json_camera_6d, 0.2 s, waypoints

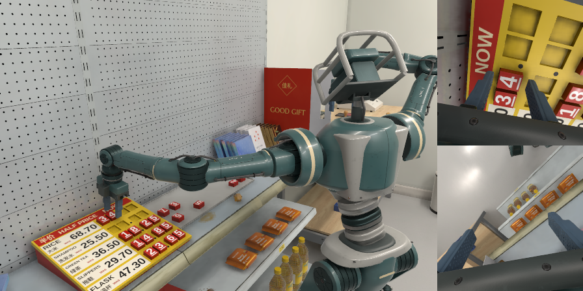R 532 -165 1449, 4 95 30, -92 15 -35, 110. L -363 223 1163, -11 91 39, 80 32 -52, 50. Base. Camera 1561, -4 -95 -30
{"right": {"position": [0.532, -0.165, 1.449], "rotation": [0.380, 0.266, -0.886, -0.924, 0.146, -0.352], "gripper": 0.110}, "left": {"position": [-0.363, 0.223, 1.163], "rotation": [0.595, -0.255, 0.762, 0.796, 0.318, -0.515], "gripper": 0.050}, "base": [0.000, 0.000, 0.000]}

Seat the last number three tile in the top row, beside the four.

{"right": {"position": [0.532, -0.165, 1.449], "rotation": [0.380, 0.267, -0.886, -0.924, 0.146, -0.352], "gripper": 0.110}, "left": {"position": [-0.330, 0.197, 1.184], "rotation": [0.595, -0.258, 0.761, 0.799, 0.292, -0.525], "gripper": 0.050}, "base": [0.000, 0.000, 0.000]}
